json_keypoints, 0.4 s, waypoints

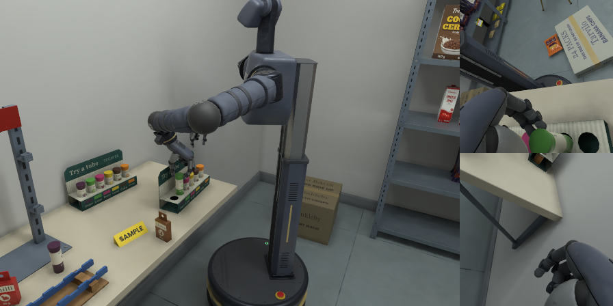R 321 -300 843, 0 0 -100, 83 57 0, 34, tips 15 13 124, 15 80 125, 7 43 75, -10 40 66, -21 39 59. L 378 228 927, 15 -5 -99, 99 2 15, 26, tips 15 -23 124, 24 -65 126, 6 -64 125, -10 -43 56, -22 -42 51. Base. Camera 285 1366 1502, -7 -92 -39, -100 7 4
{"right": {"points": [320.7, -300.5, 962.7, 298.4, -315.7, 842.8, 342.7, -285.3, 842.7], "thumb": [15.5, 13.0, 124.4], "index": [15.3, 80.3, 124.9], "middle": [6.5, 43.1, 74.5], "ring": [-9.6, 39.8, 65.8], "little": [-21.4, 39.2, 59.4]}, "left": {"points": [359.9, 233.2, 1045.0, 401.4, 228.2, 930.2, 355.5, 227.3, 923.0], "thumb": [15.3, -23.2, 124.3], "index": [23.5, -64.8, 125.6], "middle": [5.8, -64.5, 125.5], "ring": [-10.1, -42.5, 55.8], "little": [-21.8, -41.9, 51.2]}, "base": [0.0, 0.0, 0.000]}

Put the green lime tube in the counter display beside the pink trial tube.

{"right": {"points": [320.5, -300.1, 962.3, 298.2, -315.3, 842.3, 342.4, -284.8, 842.2], "thumb": [15.6, 13.0, 124.4], "index": [14.9, 80.6, 125.4], "middle": [6.6, 43.2, 73.8], "ring": [-9.7, 39.9, 65.4], "little": [-21.1, 39.3, 59.1]}, "left": {"points": [360.6, 234.2, 1016.3, 394.0, 228.0, 900.1, 362.3, 227.5, 895.4], "thumb": [16.1, -36.4, 121.6], "index": [23.0, -60.4, 123.9], "middle": [6.4, -58.5, 123.1], "ring": [-10.3, -42.8, 55.4], "little": [-21.1, -41.0, 52.0]}, "base": [0.1, 0.0, 0.000]}
